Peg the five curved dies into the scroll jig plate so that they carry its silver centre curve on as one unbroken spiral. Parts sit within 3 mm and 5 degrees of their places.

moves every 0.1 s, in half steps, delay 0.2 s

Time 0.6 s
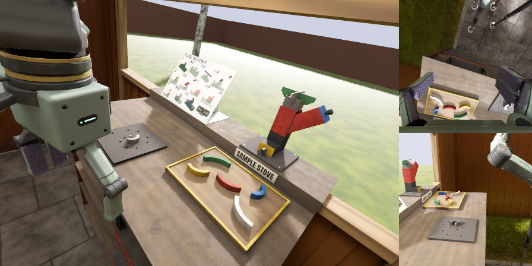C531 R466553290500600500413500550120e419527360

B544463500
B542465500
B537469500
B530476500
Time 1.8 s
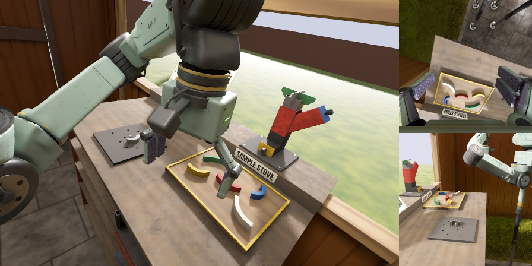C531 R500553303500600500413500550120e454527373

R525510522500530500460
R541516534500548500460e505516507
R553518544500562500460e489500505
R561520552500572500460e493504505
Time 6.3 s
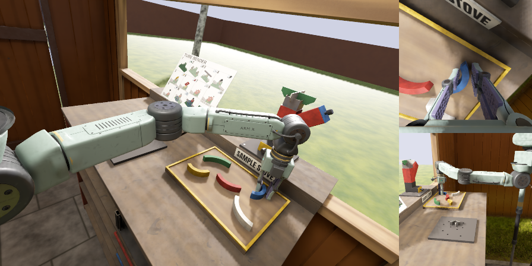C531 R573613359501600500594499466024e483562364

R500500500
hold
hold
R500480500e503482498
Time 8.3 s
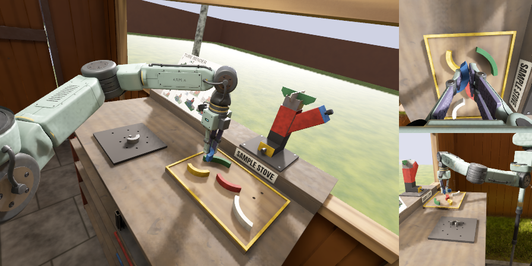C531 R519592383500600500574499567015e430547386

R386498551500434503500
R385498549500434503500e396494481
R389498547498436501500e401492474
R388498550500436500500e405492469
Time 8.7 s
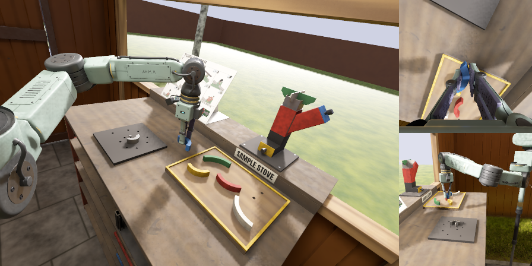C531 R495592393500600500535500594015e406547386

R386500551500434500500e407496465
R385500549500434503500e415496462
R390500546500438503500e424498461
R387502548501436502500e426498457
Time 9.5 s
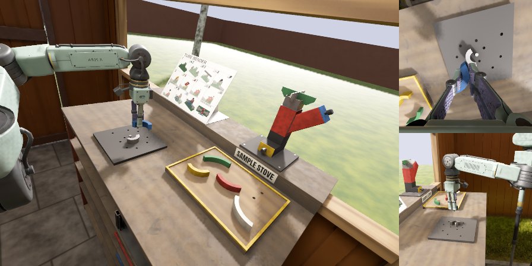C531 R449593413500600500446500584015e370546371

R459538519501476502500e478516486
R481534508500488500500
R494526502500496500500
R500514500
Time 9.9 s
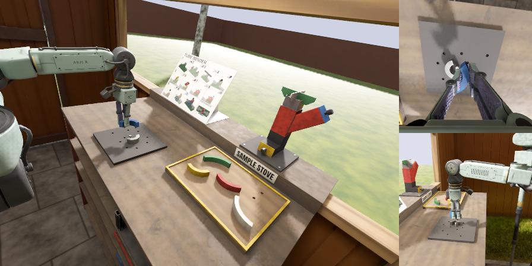C531 R435599419499600500426500567015e363548366

R500508500
hold
hold
hold
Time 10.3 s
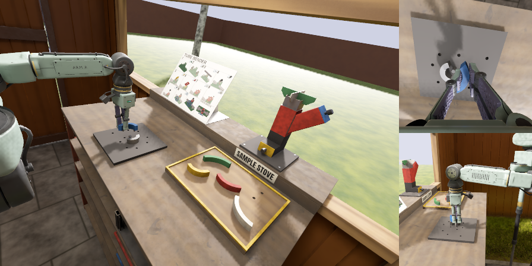C531 R435603419499600499425500566015e363550366

R504500502
R506504505500502500500
R506512505
R501518502
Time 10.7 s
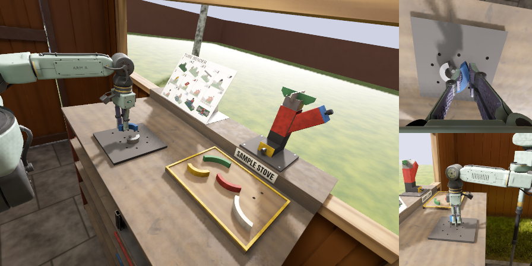C531 R435604419499600499425500566015e363550366

R498522501502500499500
R500522500
R502520499
R502518499
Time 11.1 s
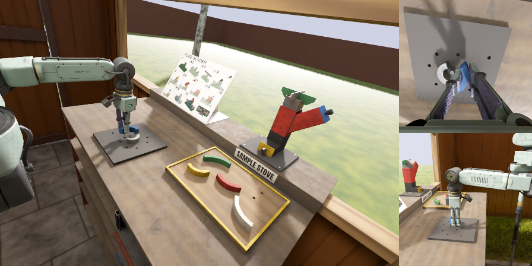C531 R435608420499600500425500566015e363552367

R499516498e500502500
R499516498
R500514500
R500512500
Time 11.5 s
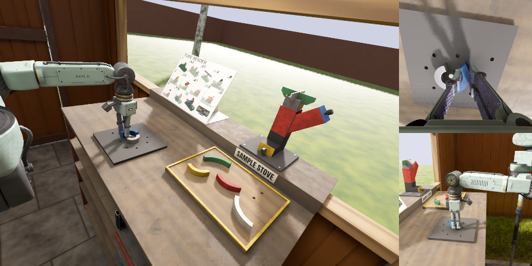C531 R435612420499600500425500566015e363554367

R500508500
R500506500
hold
hold
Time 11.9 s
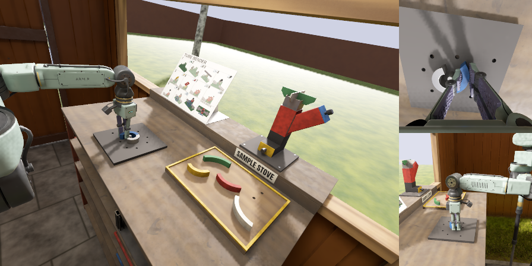C531 R436614420500600500425500566015e362556367

R500502500500500500510
R500502500500500500505
hold
hold
hold
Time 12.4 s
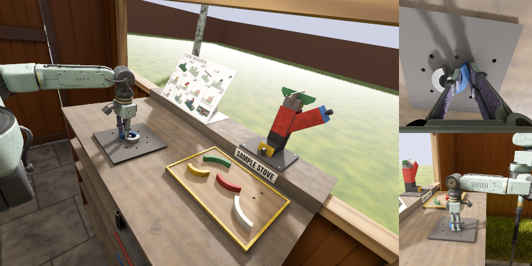C531 R436615420500600500425500566020e362556367

hold
R500480500
R502458499500498500520
R507434495500496500500e506464498
R519424489500490500500e513454501
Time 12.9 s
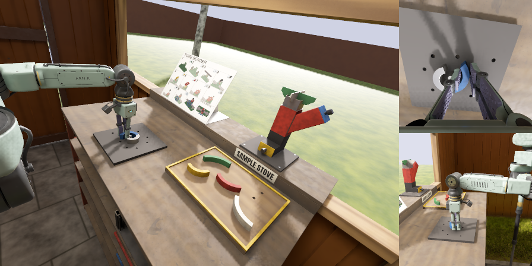C531 R436612420500600500425500566020e362555367

R540426477500478500500e522454507
R562438466500466500500e535456515
R583458454500456500500e544460520
R592474447500450500500e551462523
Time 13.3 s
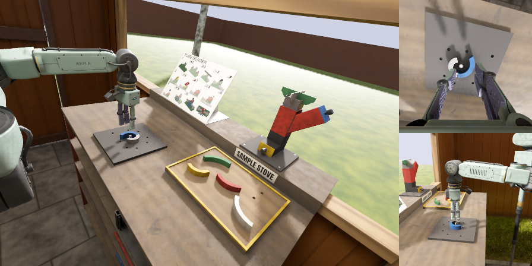C531 R441597416500600500418500557040e365547367

R601488441500444500500e557466526
R604496439499442498500e566468527
R607500439499440498500
R604500439499440498500e576496535
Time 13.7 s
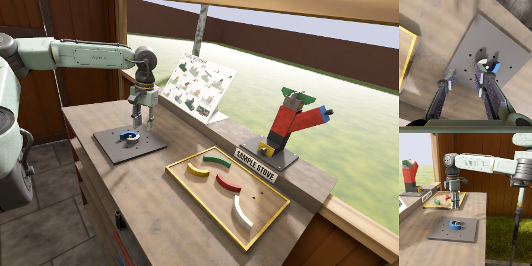C531 R461593405499600500403499524040e375539372

R605500438500440500500e581502536
R605502438500440500500e587496529
R603502442502442499500e590502527
R602506440500442497500e592506523
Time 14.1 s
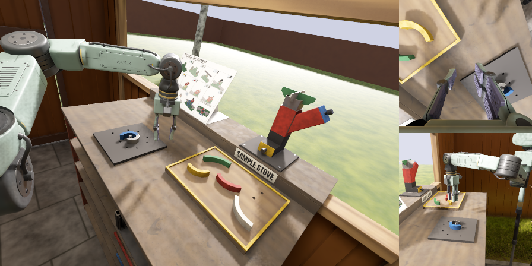C531 R482593393499600500401499483040e391536378

R591516448500448497500
R580524454499454498500
R557534467499468498500
R538540478499478498500
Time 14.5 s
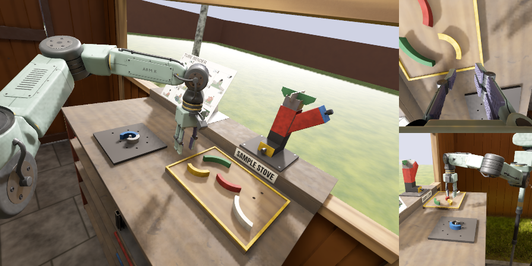C531 R502595381499600500415499447040e410536383

R517536490502488499500
R505528497
R500516500
R501508502
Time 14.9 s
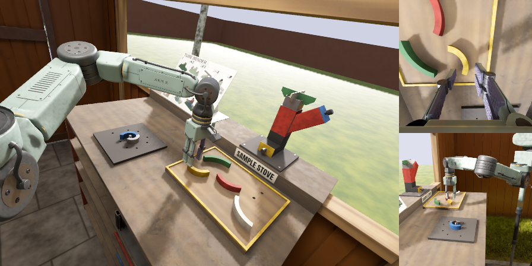C531 R509602377499600500424500435040e419538384

R500504500
hold
hold
hold
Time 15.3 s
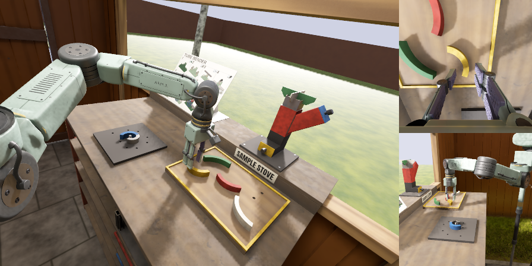C531 R509604377500600500424500435040e419539385

R498514501499500498487e500500500
R498530501
R497538500
R499536498
R500526500
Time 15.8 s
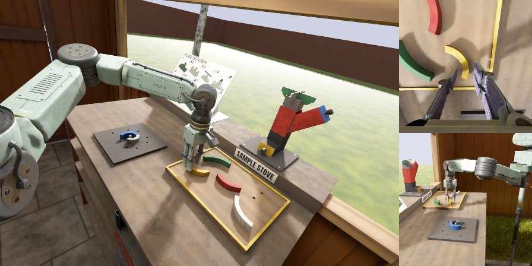C531 R509608377501600500424500435033e419539385

R500518500
hold
R500504500
hold
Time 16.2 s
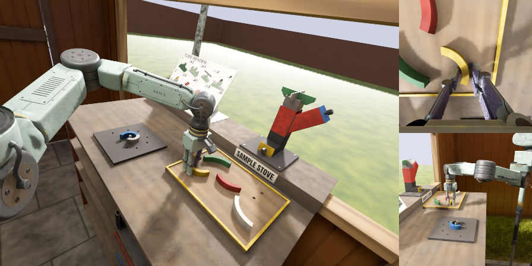C531 R509613377500600500424500435027e419543386

R500500500500500500473
hold
hold
hold
hold
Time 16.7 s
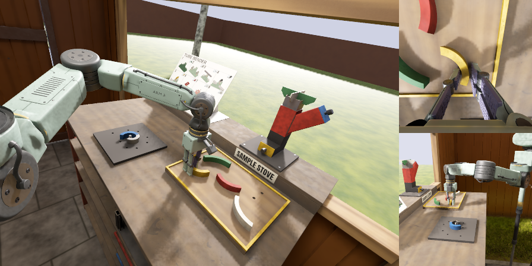C531 R509613377501600500424500435020e419543386

hold
hold
hold
hold
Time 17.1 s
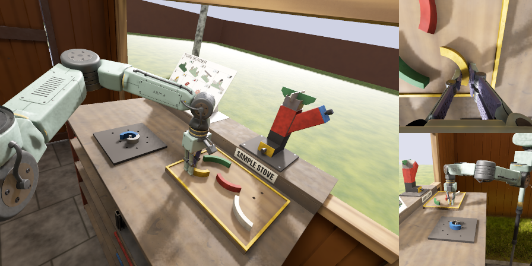C531 R509613377501600500424500435015e419543386

hold
R500480500
R498460501
R489438505500502500500e488468489
R475428510500504500500e474464487
R453430521500508500500e452472487
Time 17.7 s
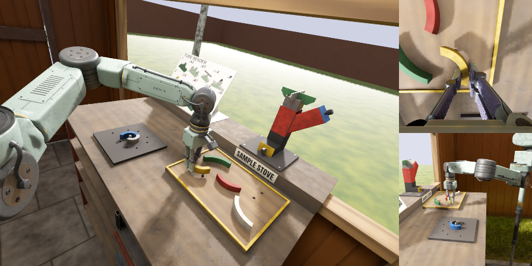C531 R509608377500600500424500435014e419541385

R431444531500510500500e432482487
R411464541498512501500e414494485
R402480545498514501500e407504482
R395492545498514501500e403510478
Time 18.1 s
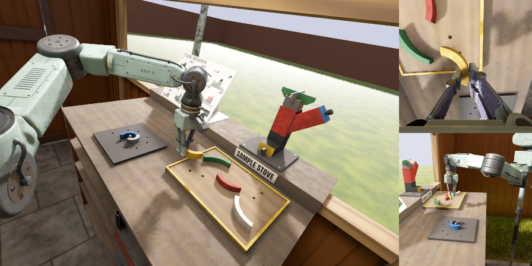C531 R498595382501600500420501440014e409535383

R396496544500514500500
R393498546500516500500
R394498548500516500500e413520466
R394500548501514502500e419516462
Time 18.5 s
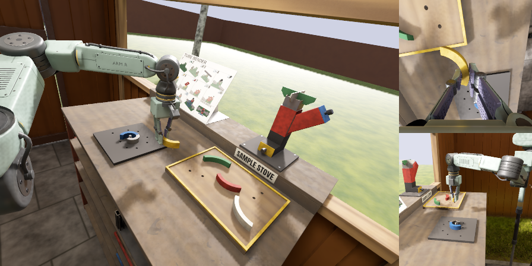C531 R476593391501600500414500449014e389537378

R394500548501514502500e425518460
R396502547498514501500e431524461
R399506544498514501500e439522462
R410516539501512502500e449522465
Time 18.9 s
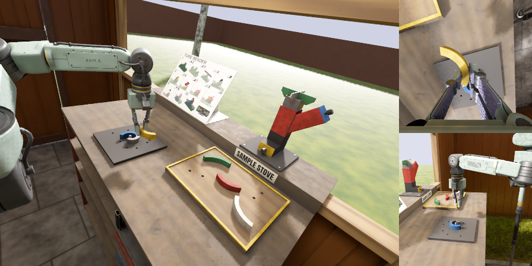C531 R455593401501600500409500458014e372542370

R427524532501510502500e460522472
R448534524500508500500e472524481
R467538516
R483534507500502500500
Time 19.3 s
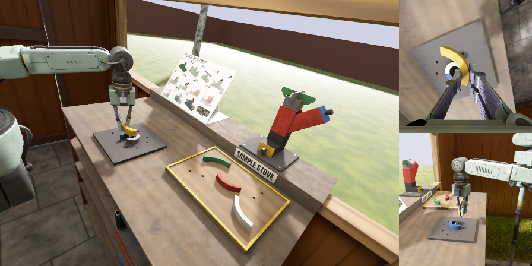C531 R437597409500600500406500466014e361547363

R496524501
R500512500
R502506499
hold
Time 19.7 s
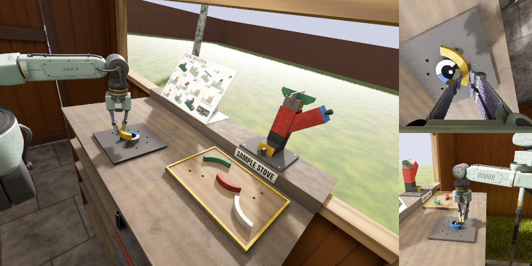C531 R434604410500600500406500467014e358551362

hold
hold
R498506497
R498514494
R499522496
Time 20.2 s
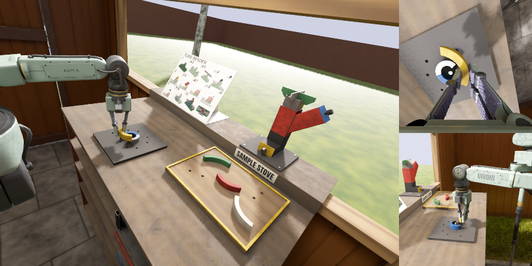C531 R434605410500600500406500467014e358552362

R500522500
R500520500
R500518500
R500516500
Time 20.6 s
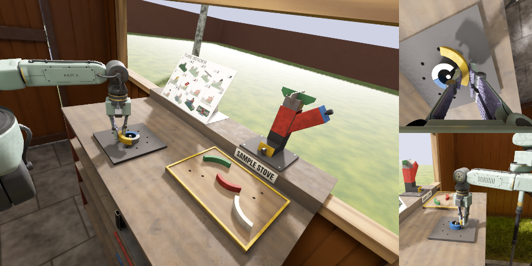C531 R434609409500600499406500467014e357554362

R498516501
R500514500
R500514500e500500500
R500508500
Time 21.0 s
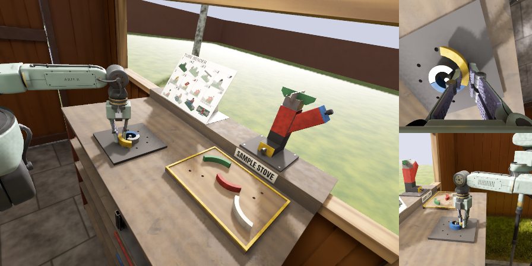C531 R434613410500600500406500467015e357556362

R500504500
hold
hold
R500504500500500500510
R500504500500500500505
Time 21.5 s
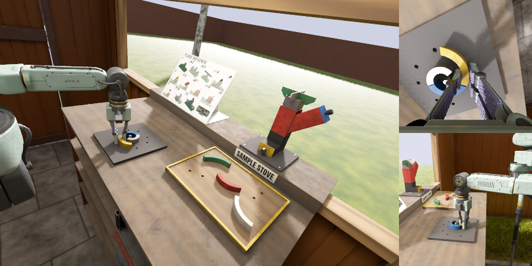C531 R434614410500600499406500467014e357556362

hold
hold
hold
hold
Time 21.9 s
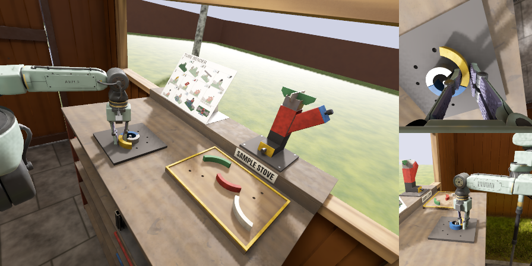C531 R434615409500600499406500467020e357556362

R500478500
R502454499500500500524
R509430496500506500500
R522422489500514500500e513462505
R547426479500532500500e530460518
